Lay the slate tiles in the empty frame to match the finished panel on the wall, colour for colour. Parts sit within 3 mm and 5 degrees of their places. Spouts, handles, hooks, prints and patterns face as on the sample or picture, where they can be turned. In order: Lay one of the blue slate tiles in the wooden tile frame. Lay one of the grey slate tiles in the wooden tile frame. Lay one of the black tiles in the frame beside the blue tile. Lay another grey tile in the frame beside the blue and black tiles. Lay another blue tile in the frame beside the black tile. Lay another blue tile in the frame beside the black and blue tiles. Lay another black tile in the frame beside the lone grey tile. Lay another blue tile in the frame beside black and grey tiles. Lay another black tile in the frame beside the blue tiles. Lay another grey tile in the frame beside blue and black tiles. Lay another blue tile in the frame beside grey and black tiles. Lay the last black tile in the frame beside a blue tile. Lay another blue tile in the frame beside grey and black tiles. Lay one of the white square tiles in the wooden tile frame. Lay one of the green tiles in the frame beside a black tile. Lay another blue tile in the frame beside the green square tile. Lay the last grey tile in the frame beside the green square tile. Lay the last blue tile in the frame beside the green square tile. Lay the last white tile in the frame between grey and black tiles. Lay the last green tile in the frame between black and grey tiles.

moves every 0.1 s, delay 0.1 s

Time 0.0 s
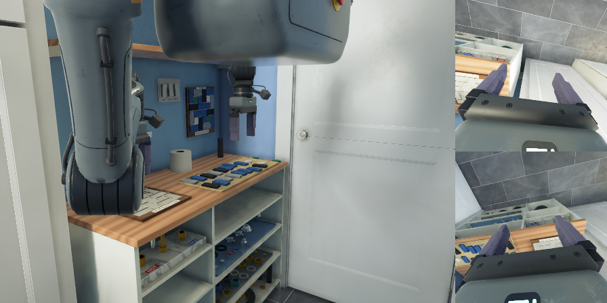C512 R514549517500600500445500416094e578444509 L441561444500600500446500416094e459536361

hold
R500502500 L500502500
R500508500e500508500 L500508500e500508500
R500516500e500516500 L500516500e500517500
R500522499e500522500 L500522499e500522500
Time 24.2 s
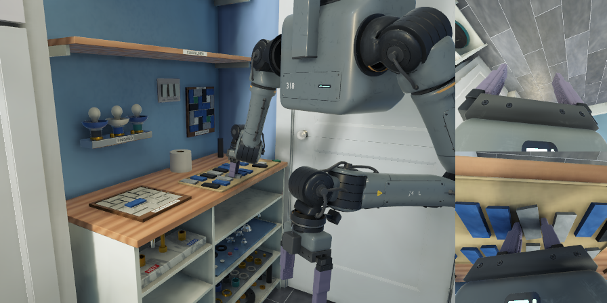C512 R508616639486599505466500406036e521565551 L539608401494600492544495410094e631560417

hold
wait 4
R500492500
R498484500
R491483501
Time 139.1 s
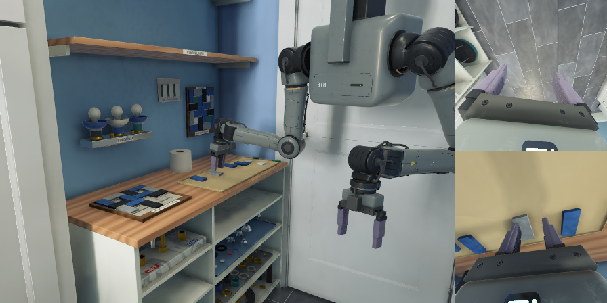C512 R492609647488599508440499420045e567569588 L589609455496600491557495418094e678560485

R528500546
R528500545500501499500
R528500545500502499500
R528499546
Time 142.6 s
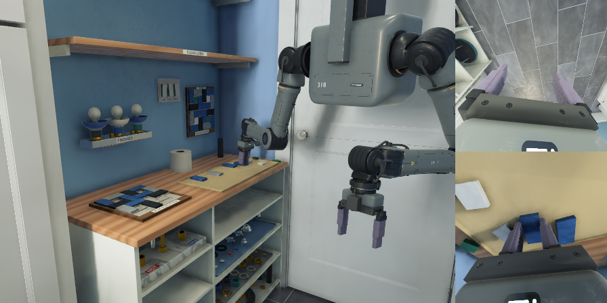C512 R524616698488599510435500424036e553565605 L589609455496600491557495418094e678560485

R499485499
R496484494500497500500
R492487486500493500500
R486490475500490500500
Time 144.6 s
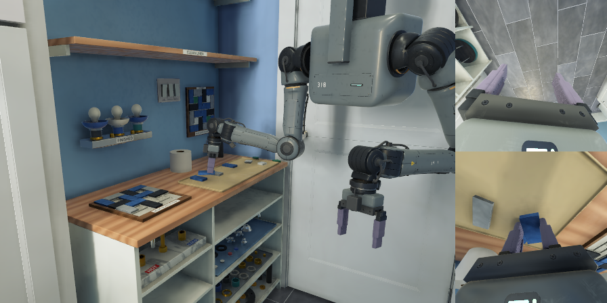C512 R479607621486599499508501400036e565569578 L589608455496600491557495418094e678560485

R474500454499487500500
R473499454500487500500
R474500453500487500500
R474499453499487500500
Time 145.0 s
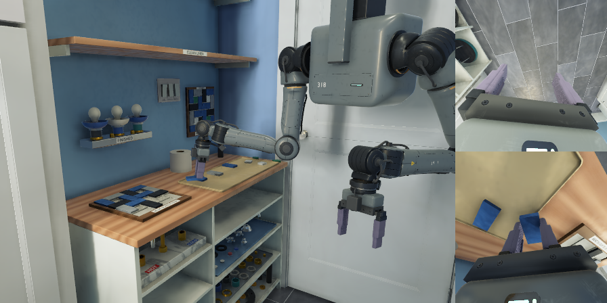C512 R466607598486599496530501405036e560569579 L589609455496600491557495418094e678560485

R474499453499487501500
R473499454500487501500
R474500454500487500500
R474499453499487500500
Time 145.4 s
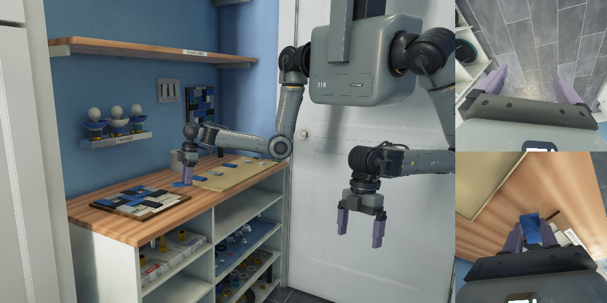C512 R455607577487599493549500413036e550567577 L589608455496600491557495418094e678560485

R474499453499487500500
R474500453500487501500
R474500453500487501500
R474500454500487500500
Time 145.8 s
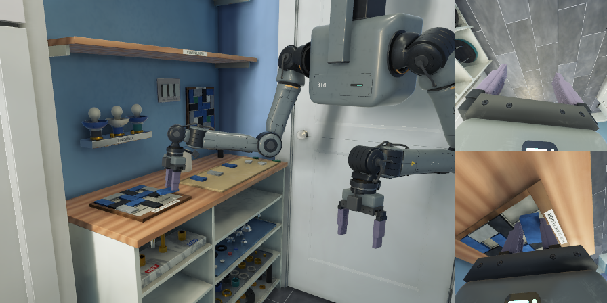C512 R443607556489599491565500424036e537563572 L589609455496599491557495418094e678560485

R474500454499487500500
R476500457499487501500
R480502463500487501500
R485504473500489500500
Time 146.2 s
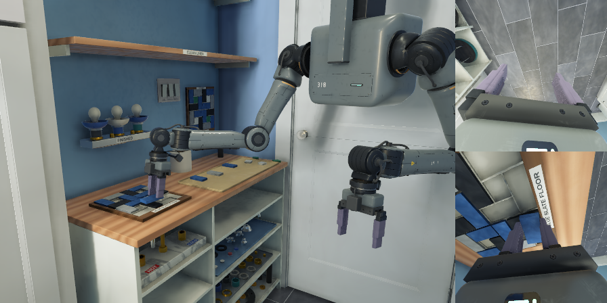C512 R433607539491599488578500437036e526557567 L589608455496599491557495418094e678560485

R490504482499492500500
R495505492499495500500
R499507498
hold
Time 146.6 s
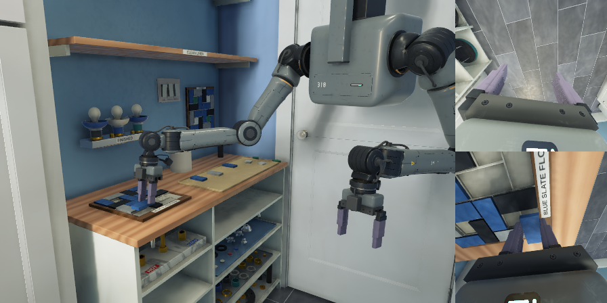C512 R428610530493599487585500448036e519551563 L589608455496600491557495418094e678560485

R500501500
hold
hold
R501502500500501501500
R501505500
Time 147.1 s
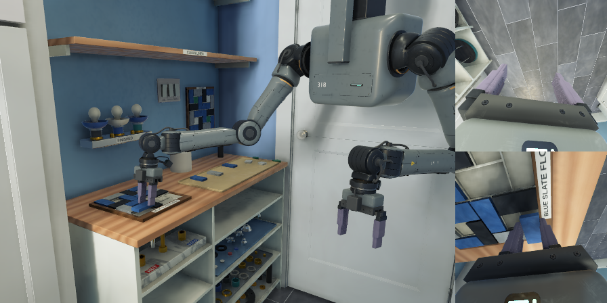C512 R428611530492599487585500448036e519552564 L589608455496600491557495418094e678560485

R501506500
R500506500
R499506500
R500506500
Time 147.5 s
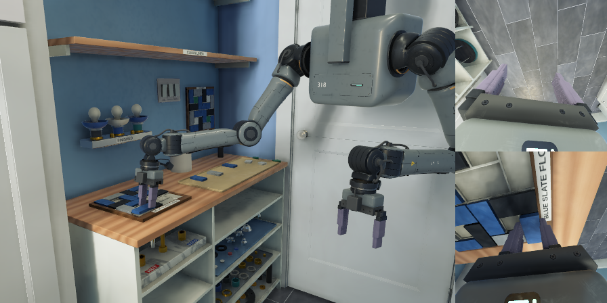C512 R429614530491599487585500447036e519552564 L589608455496600491557495418094e678560485

R500504500
hold
hold
hold
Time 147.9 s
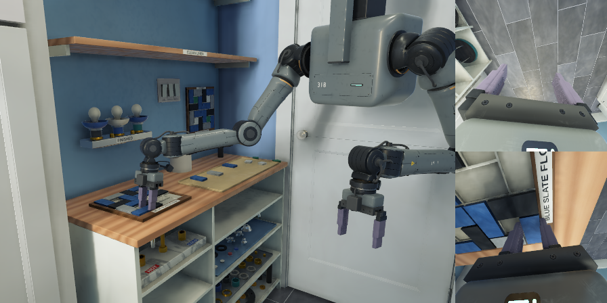C512 R429615530491599487585500447036e519552564 L589608455496600491557495418094e678560485

R500500500500500500510
R500500500500500500509
hold
hold
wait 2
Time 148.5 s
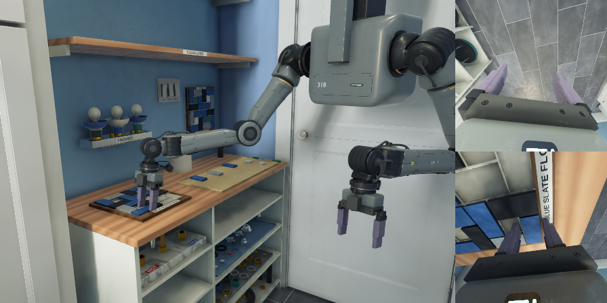C512 R429615530491599487585500447045e519552564 L589609455496600491557495418094e678560485

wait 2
R500495500
R501489502
R503489508500502500500
R506492516500505499500
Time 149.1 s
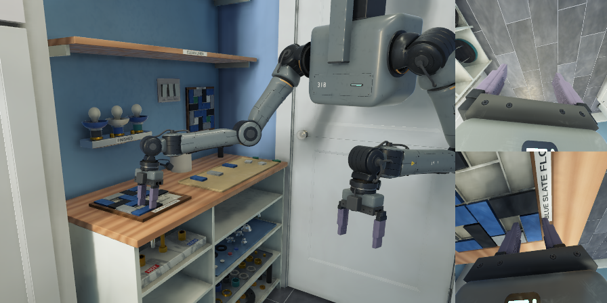C512 R429612531491599487585501447045e521553564 L589608455496600491557495418094e678560485

R510494527500508499500
R513495536500509500500
R518498544501510500500
R520499549501510500500
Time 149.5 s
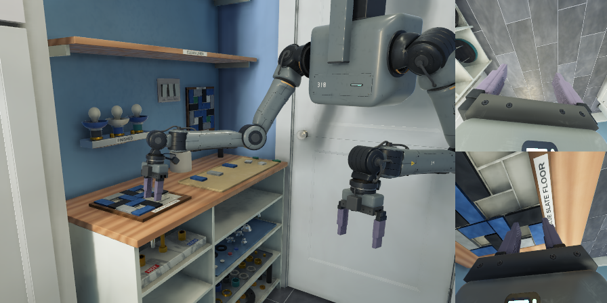C512 R434609544490599488578500437045e530559569 L589608455496600491557495418094e678560485

R521500550500510500500
R521500551500510500500
R521500550500509499500
R522500550500509499500
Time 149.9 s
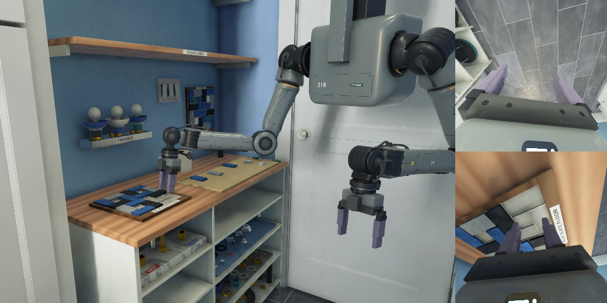C512 R443609566488599490567500426045e541565574 L589608455496600491557495418094e678560485

R522500550500510500500
R523501550501510500500
R523501549501510500500
R524500549500510500500
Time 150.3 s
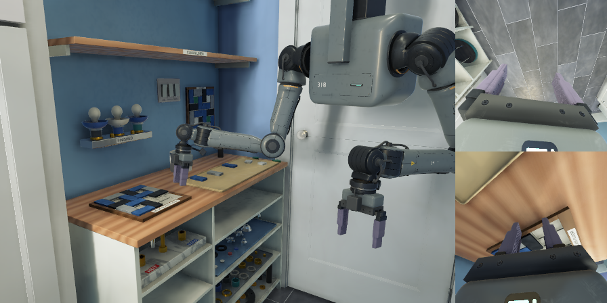C512 R452609585487599491557500418045e548567576 L589609455496600491557495418094e678560485

R525500548500510499500
R525500548500510499500
R525500549501510500500
R525500548501509500500
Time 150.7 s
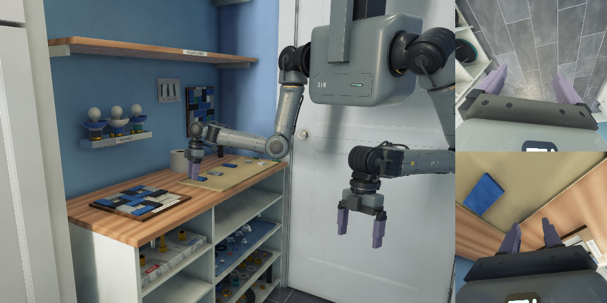C512 R463609607486599493543500410045e553568576 L589608455496600491557495418094e678560485

R526501548500509500500
R526500547500510500500
R527500547501510499500
R527500547501510499500
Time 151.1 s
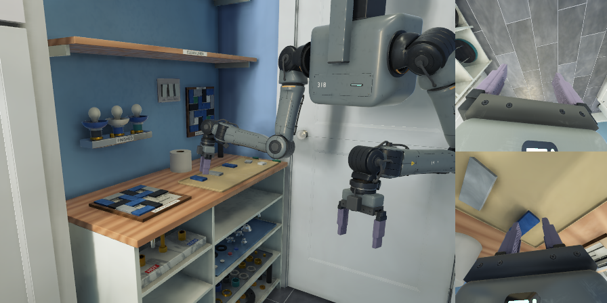C512 R476609631485599496528500404045e555568578 L589608455496600491557495418094e678560485

R528500548500510500500
R528500547500510500500
R528500546500510499500
R529500546501510499500
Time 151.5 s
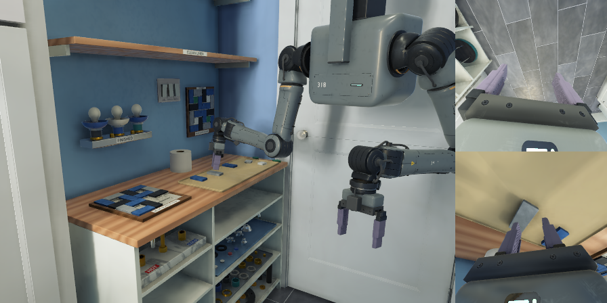C512 R489609651485599498513500401045e552568583 L589608455496600491557495418094e678560485

R530500546501510500500
R531500546500509500500
R531499546500509500500
R531499546501510500500
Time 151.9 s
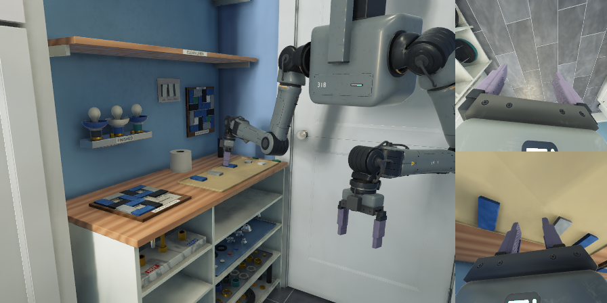C512 R501609669485599499500499400045e550567590 L589608455496600491557495418094e678560485

R531500544501510499500
R532500544500510499500
R532500544500510500500
R532500543501510500500
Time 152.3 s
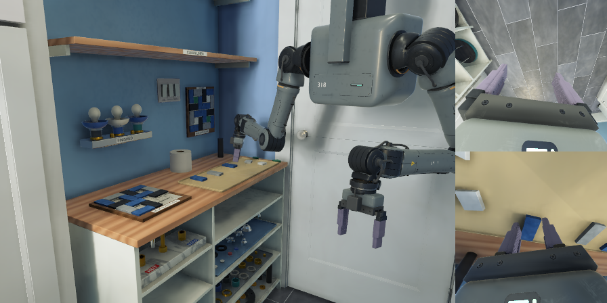C512 R515609689485599502485500401045e549565602 L589608455496600491557495418094e678560485

R530500539501510499500
R527500534500509499500
R520501526500508500500
R513502517501506500500
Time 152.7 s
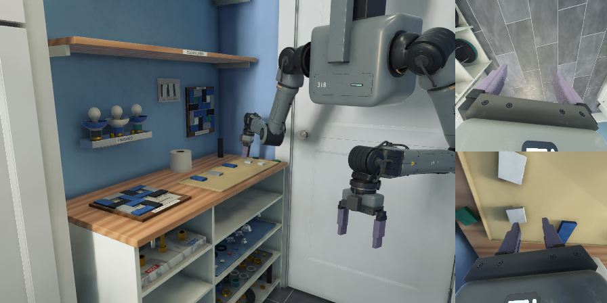C512 R529609708486599504469500405045e552561617 L589609455496600491557495418094e678560485

R506504507501504500500
R502506502
R500505500500500500500
hold
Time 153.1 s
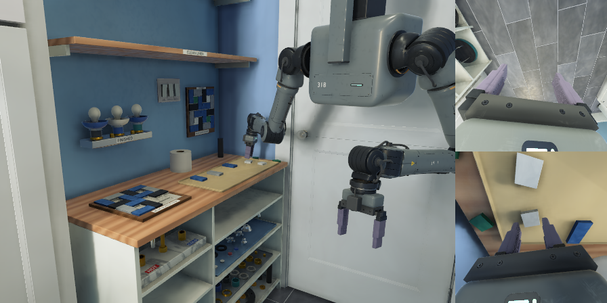C512 R531611711486599505464500407045e552560618 L589608455496600491557495418094e678560485

hold
R500504500
R500509499500499500500
R500511499
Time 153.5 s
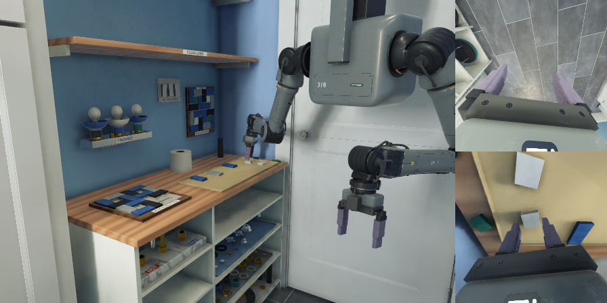C512 R531613711486599505465500406045e552560618 L589609455496600491557495418094e678560485

R500509500
R500505500
hold
hold
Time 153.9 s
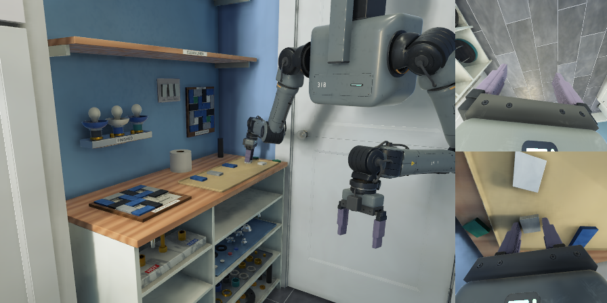C512 R531616711486599505466500406045e552560618 L589608455496600491557495418094e678560485

R500500500500500500460
R500500500500500500460
R500500500500500500460
hold
R500500500500500500461
hold
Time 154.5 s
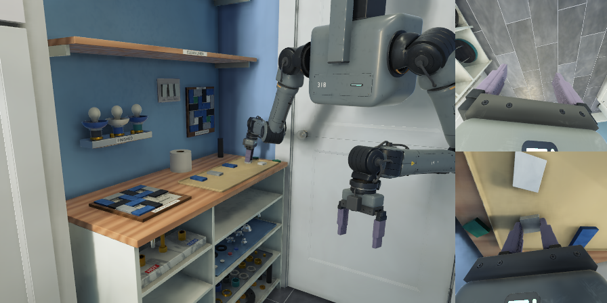C512 R531616711486599505466500406036e552560618 L589608455496600491557495418094e678560485

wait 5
R500492500
R499485499
R495484495
R489487488500501500500
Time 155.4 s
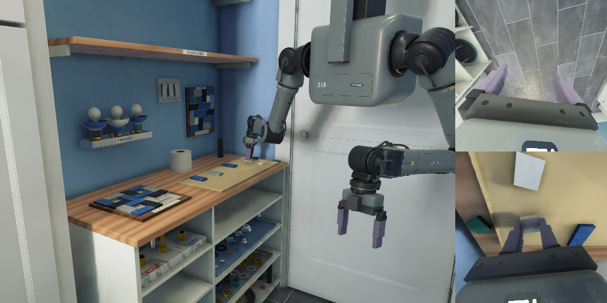C512 R531611711486599505466500406036e552560617 L589609455496600491557495418094e678560485

R481491479
R474493471499501500500
R469495465499502500500
R466497462500502500500
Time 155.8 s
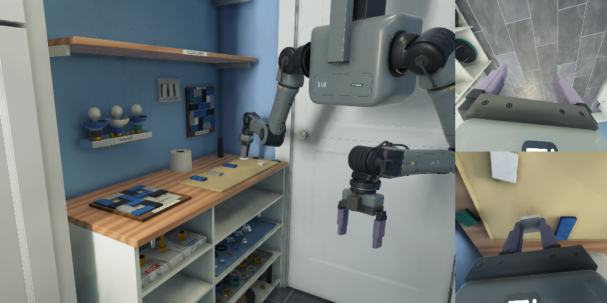C512 R524608702486599505464500407036e551563611 L589609455496600491557495418094e678560485

R465499461500501500500
R464500461500502500500
R464500461
R464500460499501501500
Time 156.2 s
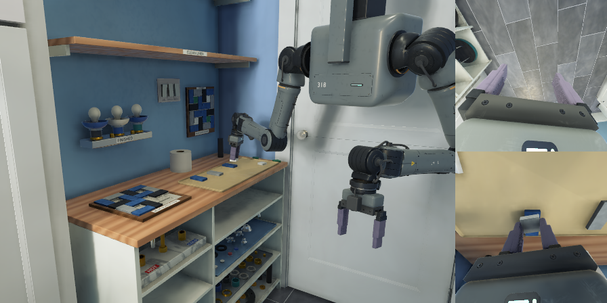C512 R506607683487599506461501408036e552567598 L589608455496599491557495418094e678560485

R464500460499501501500
R464500461500502500500
R465500461500502500500
R465500461
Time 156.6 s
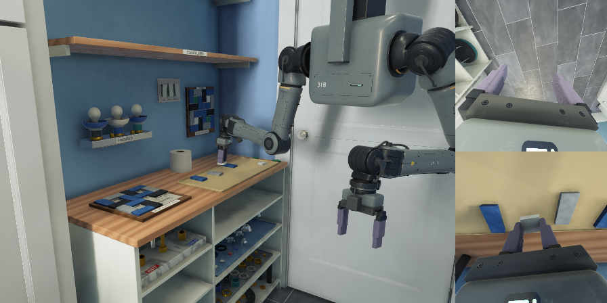C512 R492607668487599507459501409036e554568594 L589608455496599491557495418094e678560485

R464500461499501500500
R464500460500502500500
R465500461
R465500461499501501500
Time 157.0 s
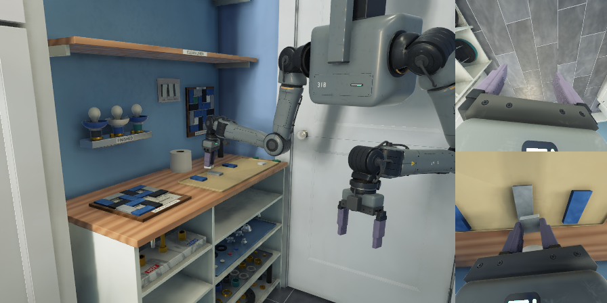C512 R474607648487599507457501410036e554568593 L589609455496600491557495418094e678560485

R464499461499502501500
R463499460
R464500461500501500500
R465499461500502500500
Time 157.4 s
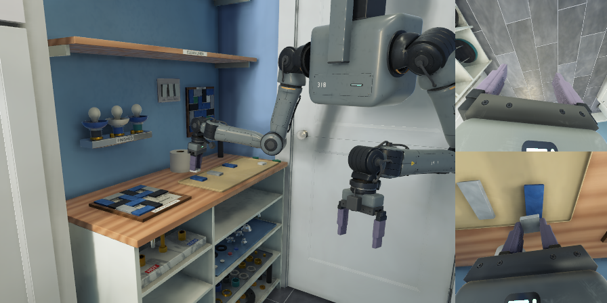C512 R460607633487599507455500411036e549567594 L589608455496600491557495418094e678560485

R464499460
R464500460499501501500
R465500461499502501500
R465499461
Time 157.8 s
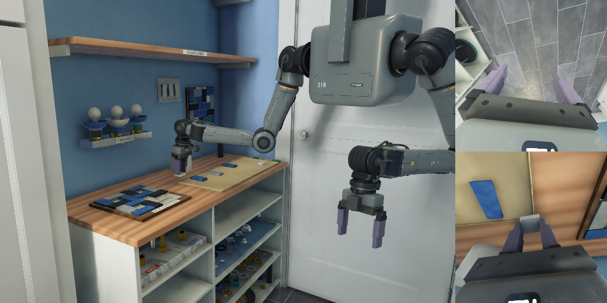C512 R444607615487599507453500412036e539564593 L589609455496600491557495418094e678560485

R464499460500501500500
R464499460500501500500
R464500460500502500500
R465501461e465477477
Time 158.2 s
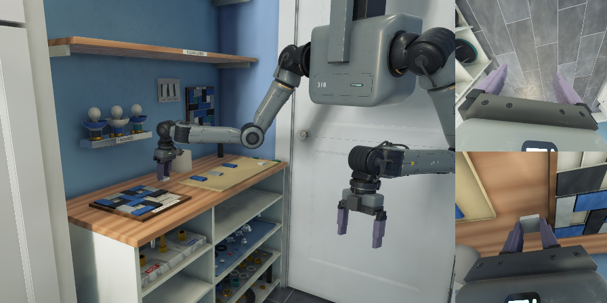C512 R427607596488599508450501413036e521555587 L589608455496599491557495418094e678560485

R468501464500501501500
R472501469500501501500
R479503477
R486504485500501500500
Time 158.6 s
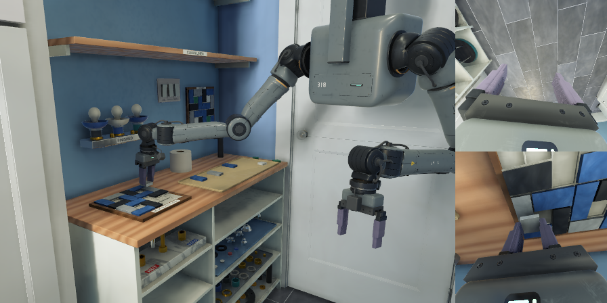C512 R414608582488599508448501414036e510547579 L589608455496599491557495418094e678560485

R494506492
R499507497
hold
hold
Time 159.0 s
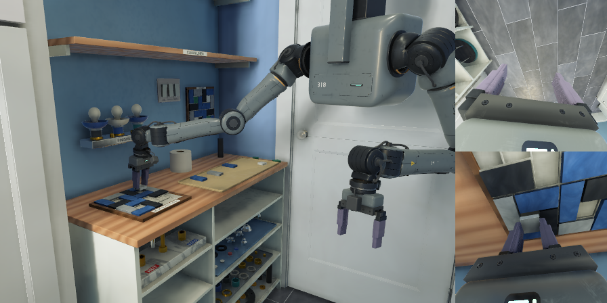C512 R411610578488599508448501415036e506542576 L589609455496600491557495418094e678560485

hold
R499503501499500500500
R499506501
R499506501500501501500
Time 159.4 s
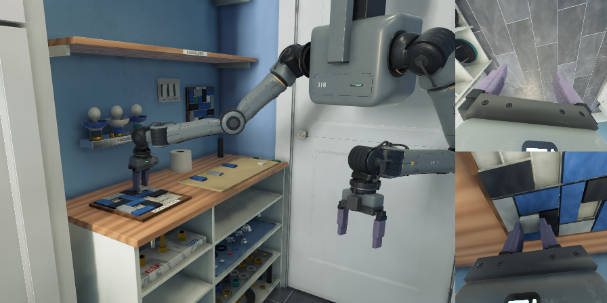C512 R410611578488599507448500415036e505542576 L589608455496600491557495418094e678560485

R500505500
R501505500500500500500
R500504500
R499502501
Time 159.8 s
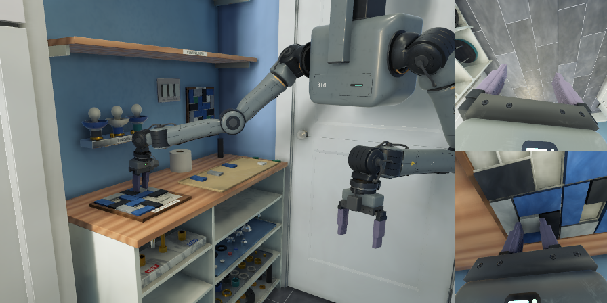C512 R410614578487599508447500415036e505542576 L589608455496600491557495418094e678560485

hold
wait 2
R500500500500500500510
hold
hold
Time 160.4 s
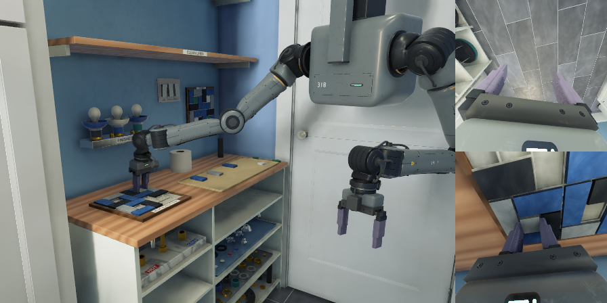C512 R410614578487599508447500415036e505542576 L589608455496600491557495418094e678560485

hold
hold
hold
R500500500
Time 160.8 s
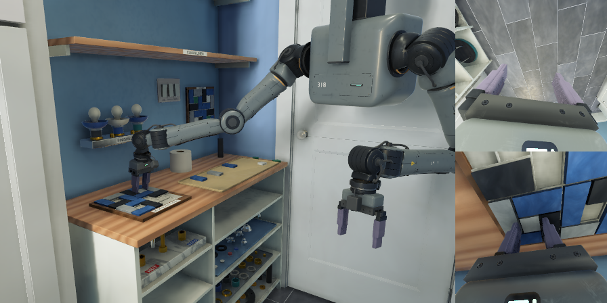C512 R410614578487599508447500415045e505542576 L589609455496600491557495418094e678560485

hold
hold
hold
R500494500
R501489501
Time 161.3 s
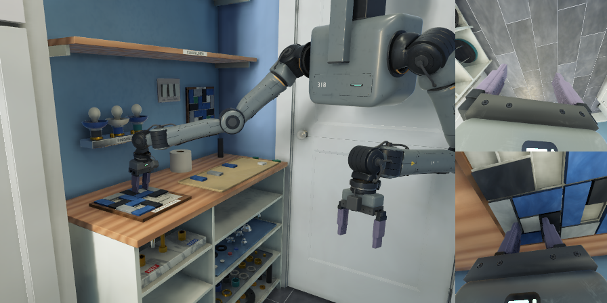C512 R410614578487599508447500415046e505542576 L589609455496600491557495418094e678560485

R505490506500502500500
R511494513500504500500
R519496522500506500500
R526497531500507500500
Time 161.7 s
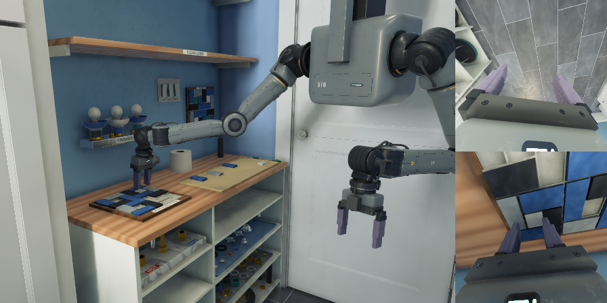C512 R414610582487599508444499417046e511548579 L589608455496600491557495418094e678560485

R532498538500508499500
R535499541500508499500
R535500542500508500500
R536501542500508500500
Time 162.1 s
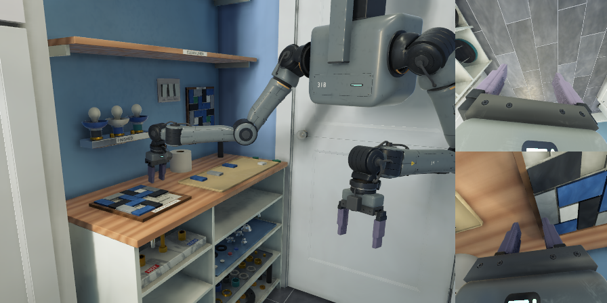C512 R426609597488599509435500424046e521555586 L589608455496600491557495418094e678560485

R536501542500508499500
R536500542500508499500
R535500542500508500500
R535501542501508500500
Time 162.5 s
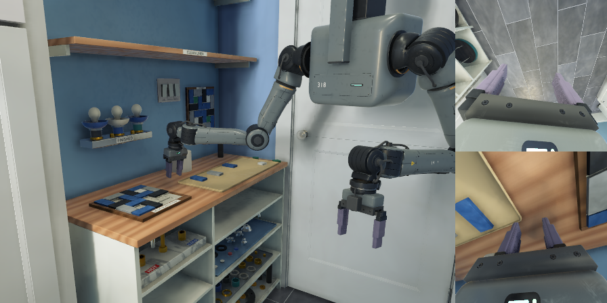C512 R444609617490599510426499433046e537563596 L589608455496600491557495418094e678560485

R536501542501508499500
R536500542500508499500
R535500542500508500500
R535500542500508500500
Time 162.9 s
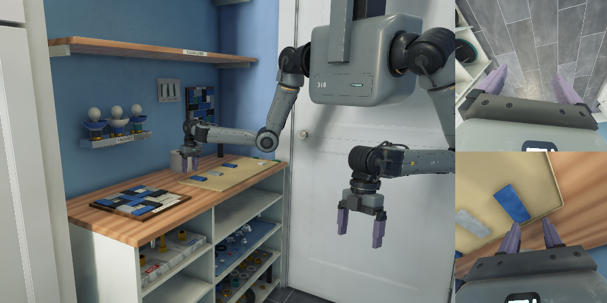C512 R460609636491599512418499443046e548565601 L589609455496600491557495418094e678560485

R536500542500508500500
R536500542501508500500
R536501542501508499500
R536500542500508499500
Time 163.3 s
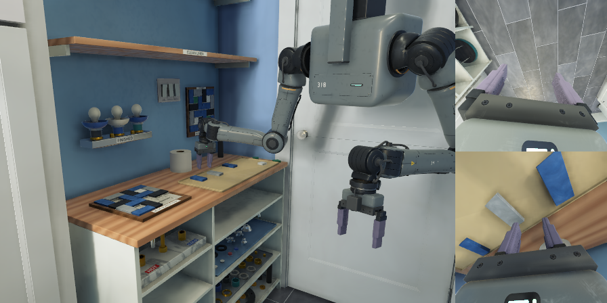C512 R474609652492599513412499452046e554566602 L589609455496600491557495418094e678560485

R535500542500507500500
R535500542500507500500
R536501542500508499500
R536500542501508499500
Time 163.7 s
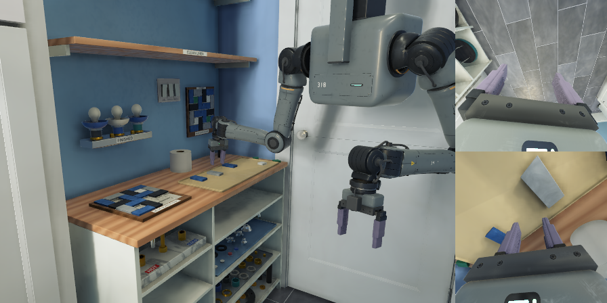C512 R492609673494599513407499464046e557566605 L589608455496600491557495418094e678560485

R536499542501508500500
R535500542500508500500
R535500542500508500500
R535499542501508500500
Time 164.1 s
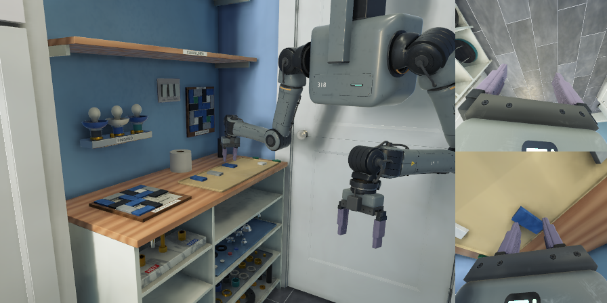C512 R508609692496599514403499475046e556564610 L589608455496600491557495418094e678560485

R536500542501508499500
R536500542500508499500
R536499542500508500500
R536499542501508500500
